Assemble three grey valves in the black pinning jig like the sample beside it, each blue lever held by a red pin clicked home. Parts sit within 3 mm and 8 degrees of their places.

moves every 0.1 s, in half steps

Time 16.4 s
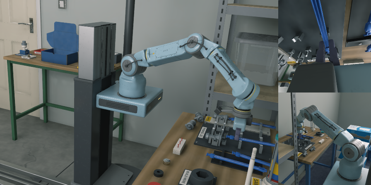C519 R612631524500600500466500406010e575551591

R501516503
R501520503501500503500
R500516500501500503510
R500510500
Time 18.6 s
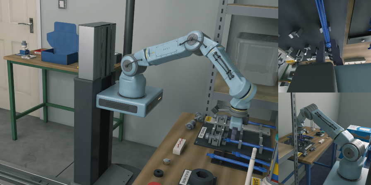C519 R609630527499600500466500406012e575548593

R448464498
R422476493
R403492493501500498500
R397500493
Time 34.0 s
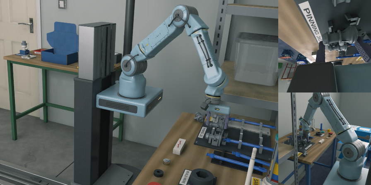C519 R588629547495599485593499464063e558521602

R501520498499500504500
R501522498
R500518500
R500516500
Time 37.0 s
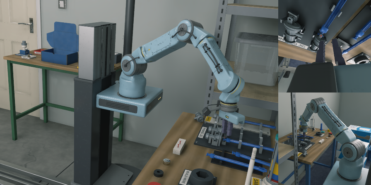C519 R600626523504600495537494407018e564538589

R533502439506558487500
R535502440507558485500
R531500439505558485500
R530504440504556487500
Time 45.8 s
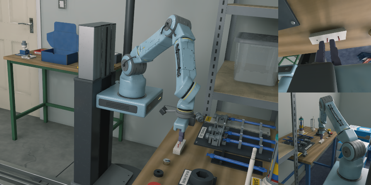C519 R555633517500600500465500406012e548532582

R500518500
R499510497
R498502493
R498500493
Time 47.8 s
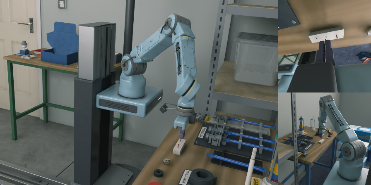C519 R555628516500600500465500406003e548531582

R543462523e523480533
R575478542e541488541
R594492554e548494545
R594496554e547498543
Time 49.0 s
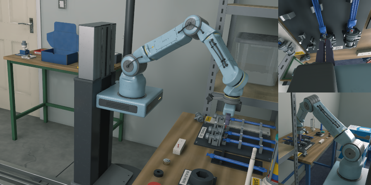C519 R608625545500600500465500406003e572532606

R511512504
R504504501
hold
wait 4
R500502500
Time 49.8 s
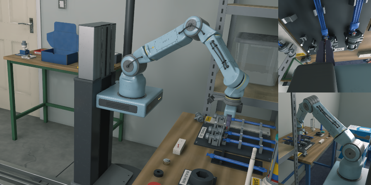C519 R609626545500600500465500406003e573533606

R499504497
R499508497
R500508500
R499508502
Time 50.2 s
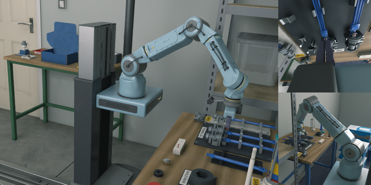C519 R608628545500600500465500406003e574534605

R500508500
hold
hold
hold
R499500502
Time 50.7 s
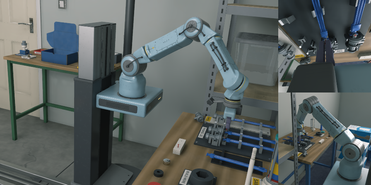C519 R608629545500600500465500406003e574534605

R501502503
R501506503
R500512500
R500514500
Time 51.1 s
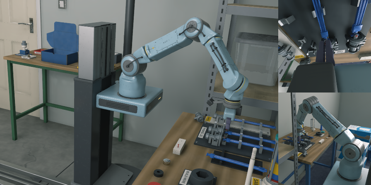C519 R608630545500600499465500406003e574535605

R500516500502500501500
hold
hold
hold
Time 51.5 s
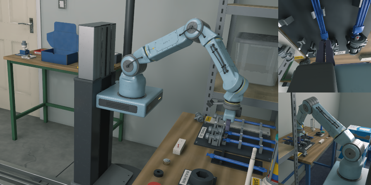C519 R608631545500600500465500406003e574536604

R500502500500500500510
R500500500500500500507
R499498502
R499496502
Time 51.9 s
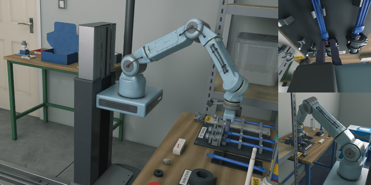C519 R608631546500600500465500406013e574535605

R502490501
R501486498
R497490495
R495498490
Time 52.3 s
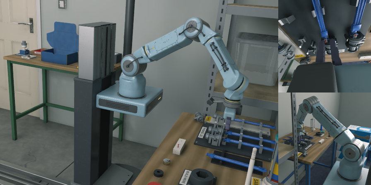C519 R608629545500600500465500406013e574534605

R497508491
R499516496e509512499
R500518500
R499520502
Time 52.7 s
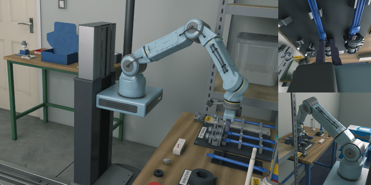C519 R608631544500600500466500406013e575536604

R498528499
R499530502
hold
R499524502
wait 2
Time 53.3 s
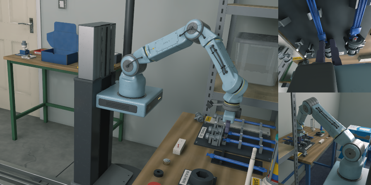C519 R608632544500600500466500406013e575537604

R499504502
R497484508502500501540
R484470535499494497540
R467466567497486495540
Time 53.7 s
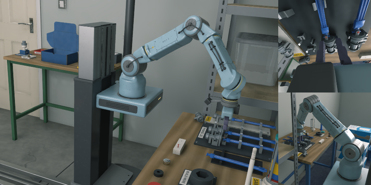C519 R606628549501600500469500405033e573532606

R459478594498480493540
R453492604496478492532
R450498608496478492500
R450500608498478493500
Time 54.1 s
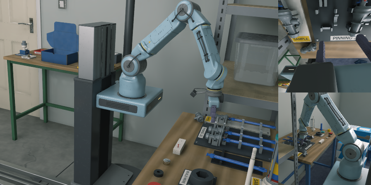C519 R595626572508600498485499401072e563516617

R450500608499478491500
R450500606499478491500
R452500600498478493500
R458502589497482495500
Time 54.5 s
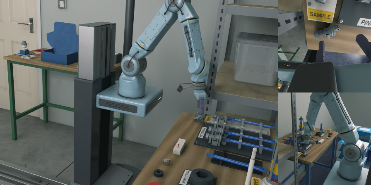C519 R585626595514599498501498400072e551506624

R469510563499488497500
R482516536501494498500
R493514515
hold
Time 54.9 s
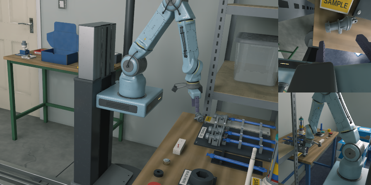C519 R582629602516599498505497400072e548504624

hold
hold
hold
R507516498
R513532494
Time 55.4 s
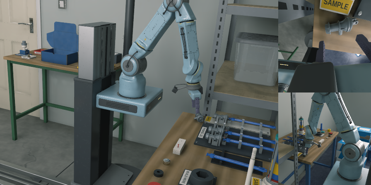C519 R583631602516599498505497400072e549505623

R512542496
R509542499
R507534498
R505526497500500500496
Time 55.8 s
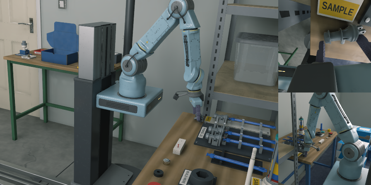C519 R585639601516599498506498400072e554511615

R503514497
R500504494
hold
R501500498
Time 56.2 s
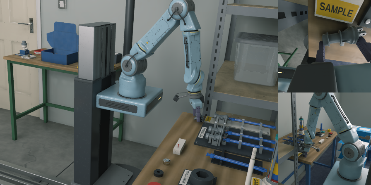C519 R585640600516599498505498400068e555512613

R502500501500500500488
R500500500
hold
hold
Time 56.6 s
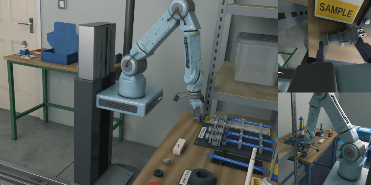C519 R585640600516599498505498400064e555513613

hold
hold
R500482500
R500464500
R501442496497496501500e481464563
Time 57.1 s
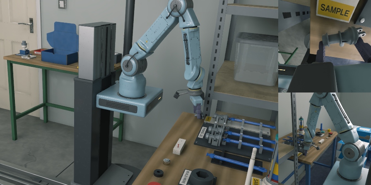C519 R585635600515599498506497400064e553510617

R502432486497486503500e481464570
R507450473496468507500e492482544
R511478455494452513500
R512494443491444516500
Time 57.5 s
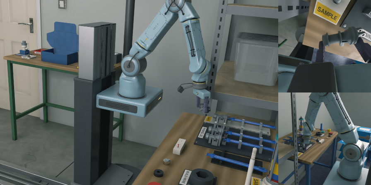C519 R586626592509600498533495406064e552506626

R512498443491442514500
R513500441491442514500
R516498438491442514500
R519498441491444514500
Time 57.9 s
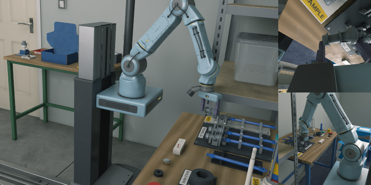C519 R589625579499600493571495430064e556510621

R520498439491444514500
R524502440492446512500
R523508444492454510500
R518516459494470506500
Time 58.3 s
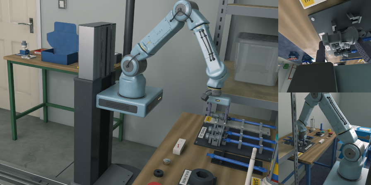C519 R594627567494599486592500461064e560515615

R511520478497488503500
R507514492
hold
hold
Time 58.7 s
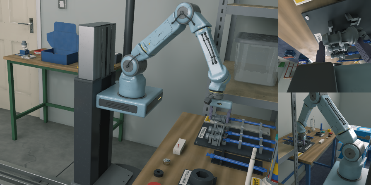C519 R595629565494599485593500464064e562518613

R499500502500498500500
R500500500
hold
R500500500
R500510500
